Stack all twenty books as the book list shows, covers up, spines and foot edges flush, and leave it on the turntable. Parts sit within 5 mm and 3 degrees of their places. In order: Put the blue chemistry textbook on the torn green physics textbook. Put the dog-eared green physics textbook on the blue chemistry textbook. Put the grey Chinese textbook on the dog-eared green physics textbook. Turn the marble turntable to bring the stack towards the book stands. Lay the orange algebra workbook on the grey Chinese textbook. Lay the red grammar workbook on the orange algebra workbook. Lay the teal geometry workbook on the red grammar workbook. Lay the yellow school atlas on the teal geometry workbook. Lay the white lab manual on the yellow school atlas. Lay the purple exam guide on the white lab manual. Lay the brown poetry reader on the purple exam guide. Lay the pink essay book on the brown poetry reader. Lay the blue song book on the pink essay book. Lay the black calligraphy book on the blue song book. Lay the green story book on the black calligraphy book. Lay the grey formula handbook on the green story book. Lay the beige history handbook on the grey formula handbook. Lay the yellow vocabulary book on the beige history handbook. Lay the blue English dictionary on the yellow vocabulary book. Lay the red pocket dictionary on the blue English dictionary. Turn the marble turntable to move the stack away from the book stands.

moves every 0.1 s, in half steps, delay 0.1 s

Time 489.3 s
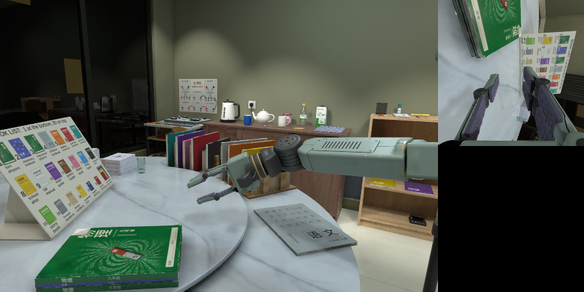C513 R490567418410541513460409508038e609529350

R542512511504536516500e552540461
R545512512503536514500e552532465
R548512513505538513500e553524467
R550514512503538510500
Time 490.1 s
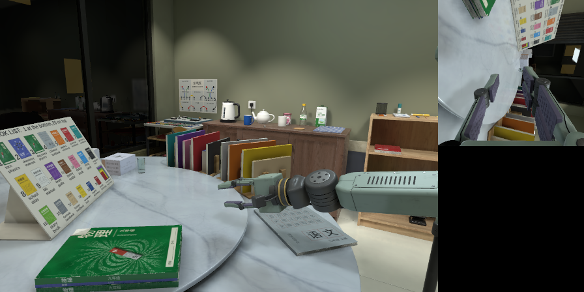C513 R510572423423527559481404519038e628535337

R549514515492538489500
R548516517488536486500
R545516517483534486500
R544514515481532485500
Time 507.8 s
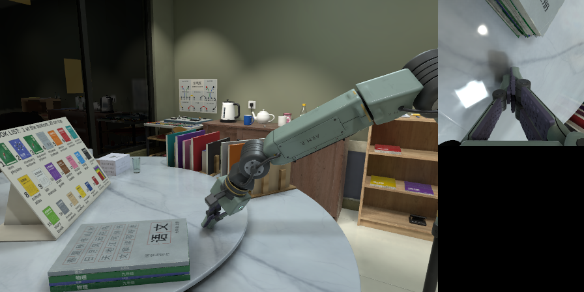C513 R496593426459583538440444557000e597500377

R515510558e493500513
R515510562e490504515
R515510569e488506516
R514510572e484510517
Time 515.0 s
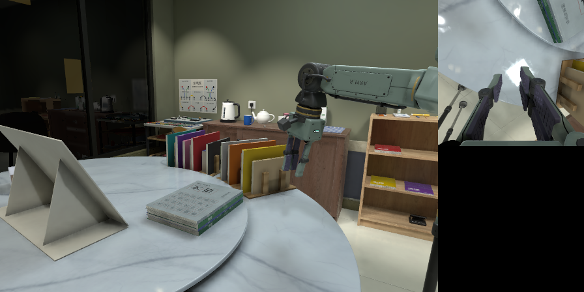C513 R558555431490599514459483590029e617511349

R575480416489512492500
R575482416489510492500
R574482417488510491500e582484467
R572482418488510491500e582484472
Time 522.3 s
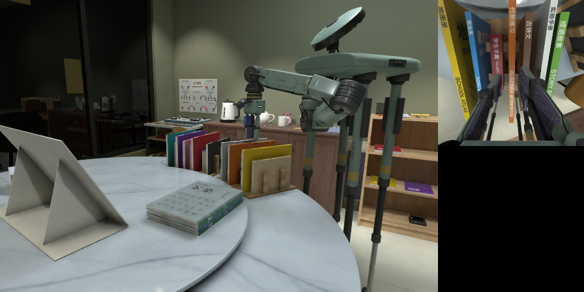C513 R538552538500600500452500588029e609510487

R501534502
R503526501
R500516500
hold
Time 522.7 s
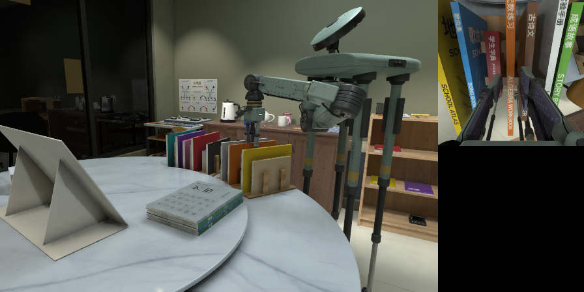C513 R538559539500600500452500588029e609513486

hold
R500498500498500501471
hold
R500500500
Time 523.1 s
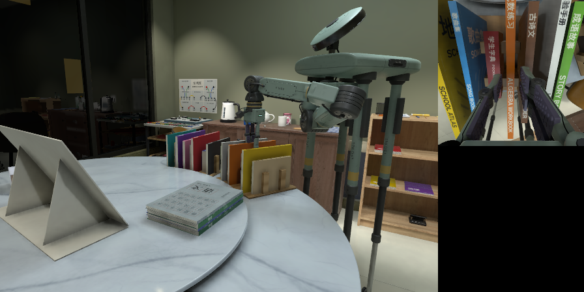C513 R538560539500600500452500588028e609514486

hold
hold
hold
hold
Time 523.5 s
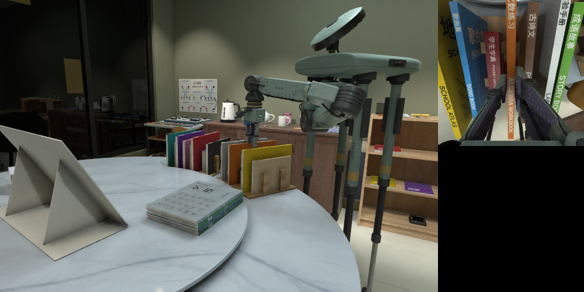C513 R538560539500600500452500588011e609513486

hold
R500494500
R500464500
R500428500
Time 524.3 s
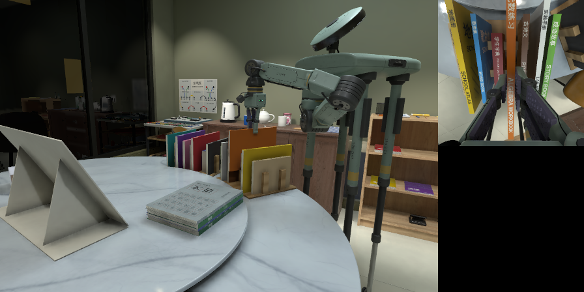C513 R538542539500600500452500588011e609505489

R493446424522492520500e561532487
R492474413524490523500e576538489
R492494409527488524500e578550490
R492498409526488527500e575544496
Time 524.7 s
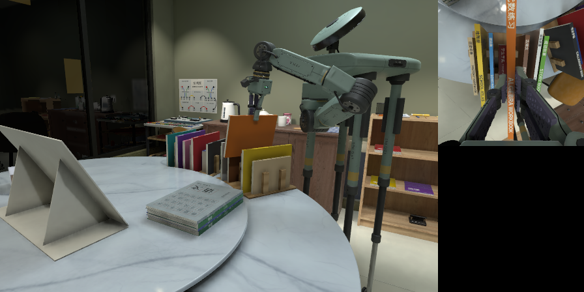C513 R537530525487598514449481584011e620510487

R494502408528490526500e564550497
R494502412525490525500
R490502414526490527500
R488502415528488526500
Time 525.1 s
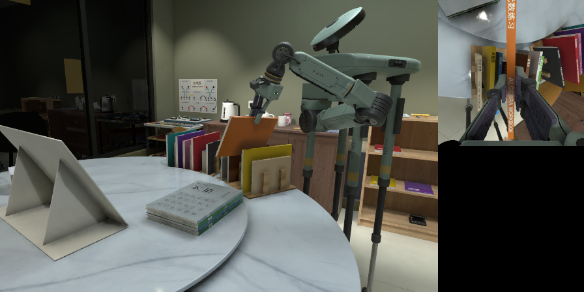C513 R535530504465588532449453572011e634525485

R490502419528488526500
R490504422527488524500
R489508424526490527500
R485514426528490526500
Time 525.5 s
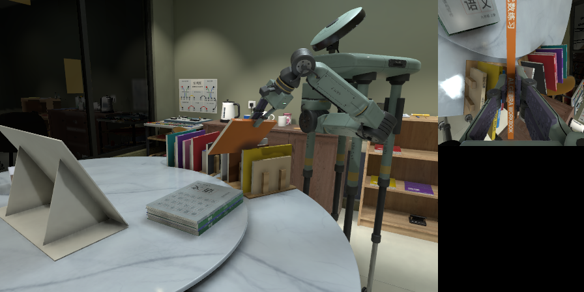C513 R533531487447572545455432557011e636539485

R483520427528488526500
R482524433528488526500
R481528435527490529500
R479532436529490528500
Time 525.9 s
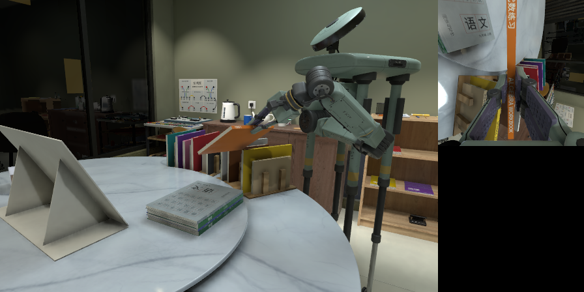C513 R530535474434555551464417542011e635549485

R476536438528488526500
R475544445527488524500
R477566453524490523500
R479590461520492521500
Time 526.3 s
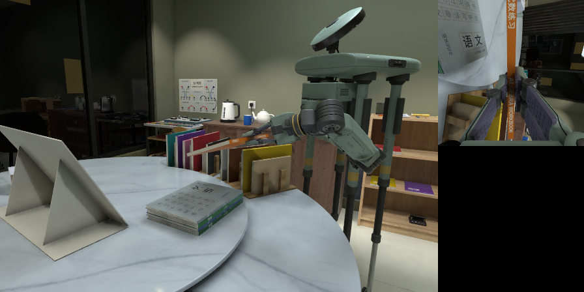C513 R525542462422531554478405522011e631563486

R481600469516494517500
R483596473515494515500
R484586479514494513500
R487564484512496509500
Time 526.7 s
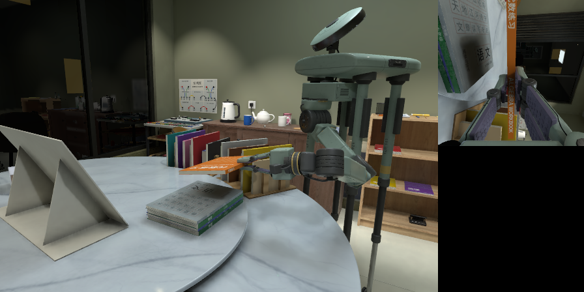C513 R521562455417514553489401509011e626577491

R493536492506498506500
R498512496
R500498500501500502500
hold
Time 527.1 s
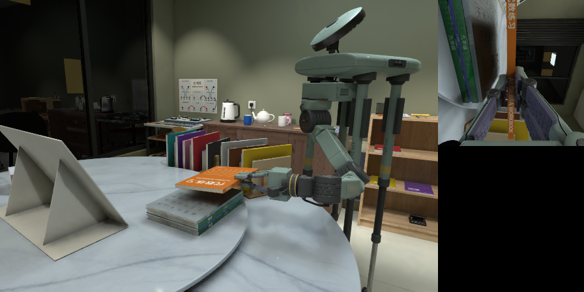C513 R520571452415508552493400505011e623582493

R498500496
R485512481502500504500
R469524464503500505500
R461534453
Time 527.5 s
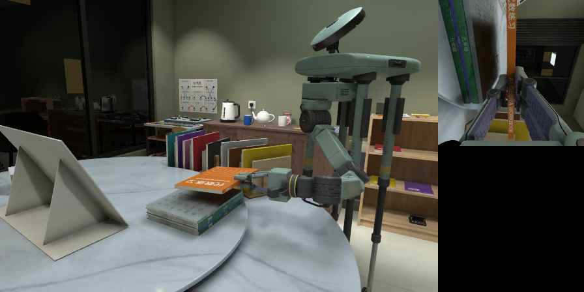C513 R519572451415508552494400504011e622581492

R461536453502498504500
R470536466
R484534483500498500513
R494528494498498496500
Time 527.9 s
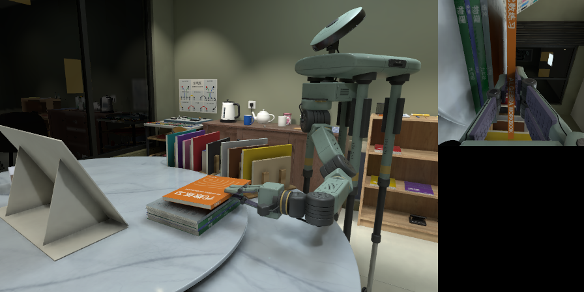C513 R511579442415505553496400503011e607575489

R499518498497500495500
R501510497
R504504495499500498500
R525502484
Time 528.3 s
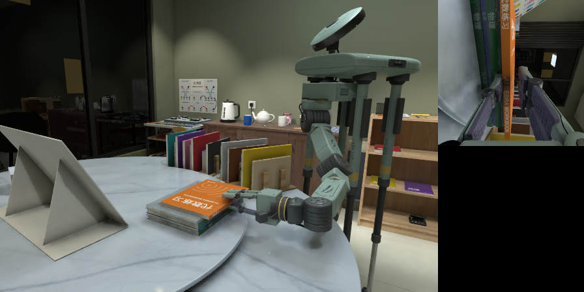C513 R511583441415508552493400504024e605574489

R547498473
R540488476
R514480492
R488482507
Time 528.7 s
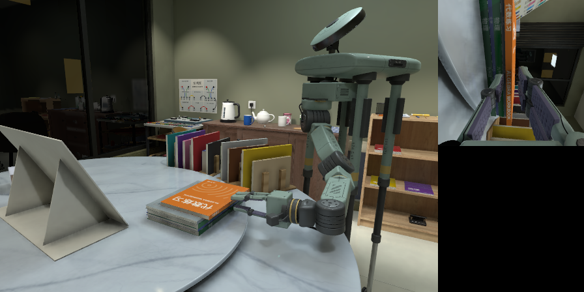C513 R517583437415508552493400504024e606571488

R478492514
R473500517
R473502517
R476500515
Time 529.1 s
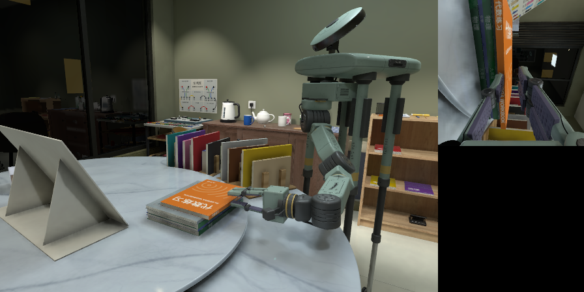C513 R514581439415508552493400504024e607572488

R482500512
R489500506
R498498501
R520490491499500498500
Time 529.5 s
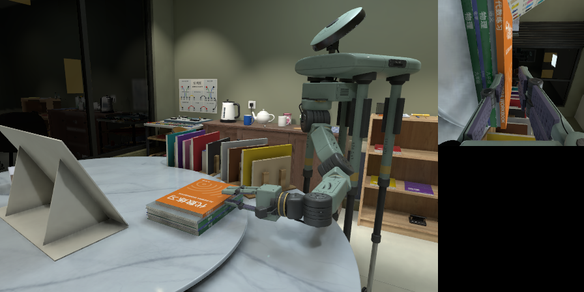C513 R510581442415508552493400504024e606574488

R542480489498500496500
R556462511494500489500
R556448540491500484500
R555440559488500482500
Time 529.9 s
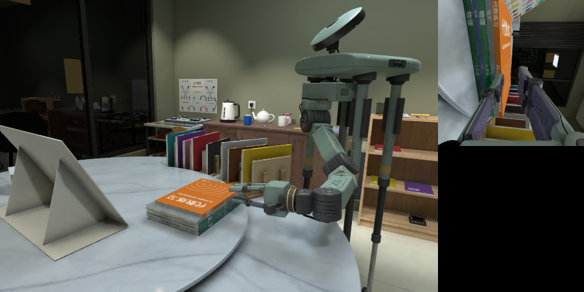C513 R517577441416512552490401506024e613573488

R552444558488500482500
R535464540492500486500
R516484517
hold
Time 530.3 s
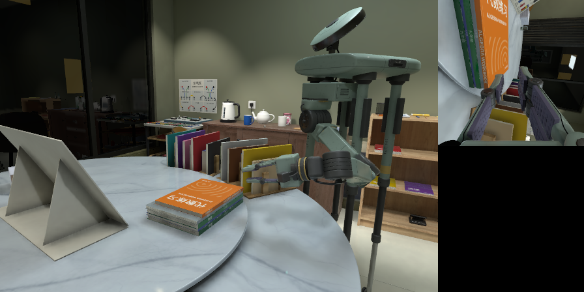C513 R527566452417526549477404514024e631574490

hold
R489484535493502490506
R480470572486502478500
R475460597481500469500
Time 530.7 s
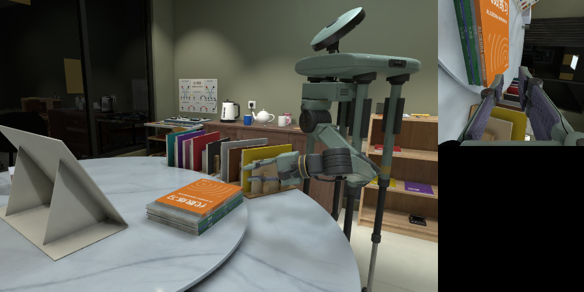C513 R526565454418529550475404515025e632574490

R476462599480500467500
R473460601480500467500
R472460599481500469500
R472460599482500471500
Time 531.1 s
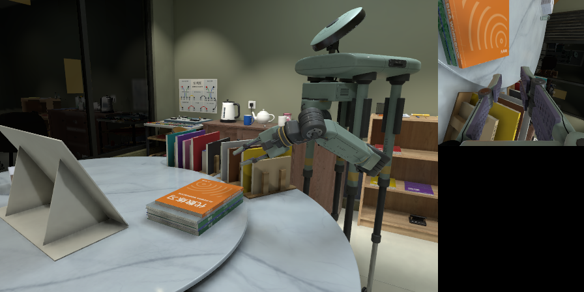C513 R521557475428553544454415528030e636563488

R471462602482502471500
R469470603482502471500
R468478606482500471500
R468490606483500473500
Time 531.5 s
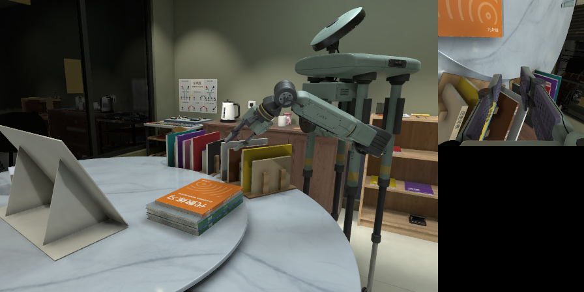C513 R514549498443575534436434539030e629538483

R468496606483500473500
R468500608483500473500
R468500606484500475500
R468500608487500475500
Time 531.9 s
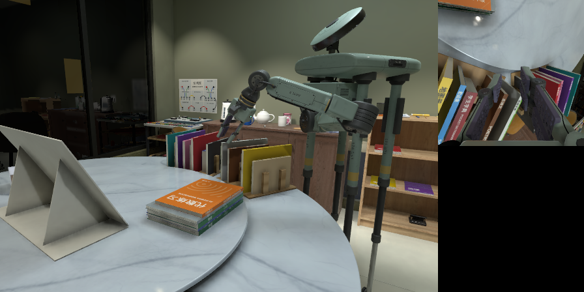C513 R508548517457587525426450545030e618524483

R468500608487500475500e391430529
R468500608485500476500e384440538
R468498608486500478500e375466542
R468498608486500478500e366490547
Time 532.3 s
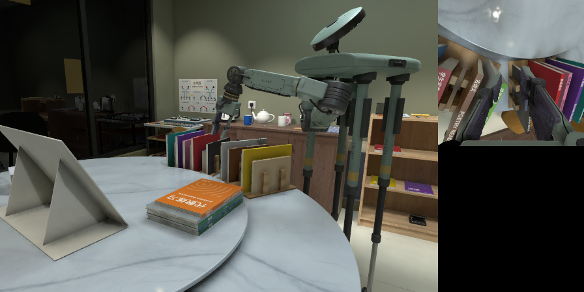C513 R501548539474595516419469549030e596509489

R468500608487500480500e369498557
R469500607488500482500e382486568
R468500610491500482500e393474580
R471498606491500484500e408470586
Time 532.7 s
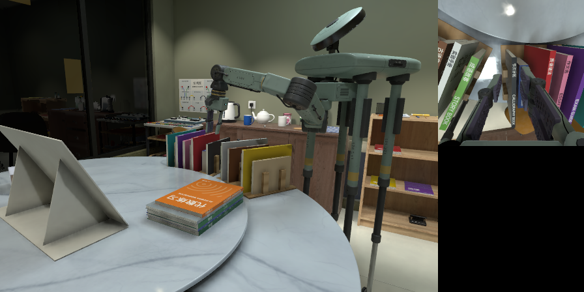C513 R495548562488599507415487551030e569507501

R473500606492500486500e416478588
R477500592493502492500e433488577
R482500569495502496500
R490500537499500498500
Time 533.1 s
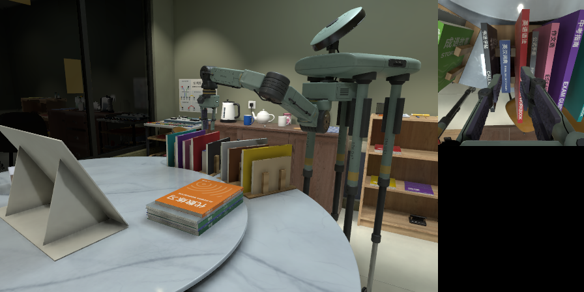C513 R489548583499600501415498552030e552502518

hold
R498500501
hold
R500502500
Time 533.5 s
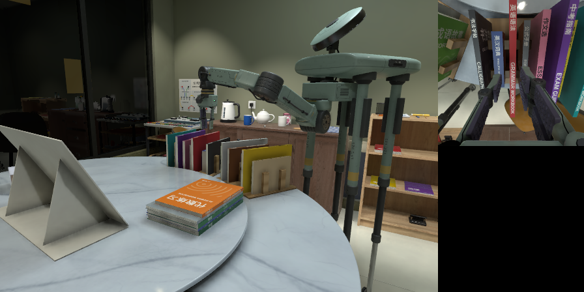C513 R488548588500600500415500552030e549502522

R497520499
R492536498500498500500
R492544498
R496542500
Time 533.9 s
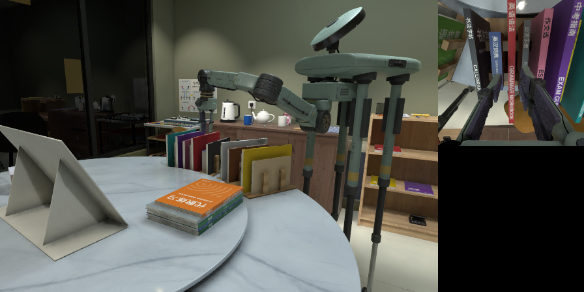C513 R487553587500600500414500551030e548503522

R500536500
R500528500
R500516500
hold
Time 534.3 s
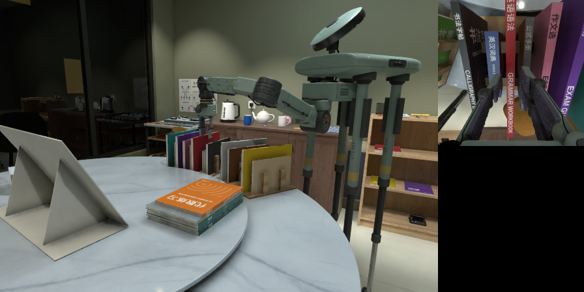C513 R486560587500600500414500551030e547506521

hold
R500500500500500500470
hold
hold
hold
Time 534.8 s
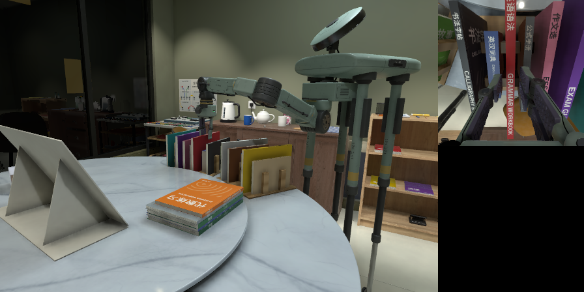C513 R486560588500600500414500551027e547507521

hold
hold
hold
hold
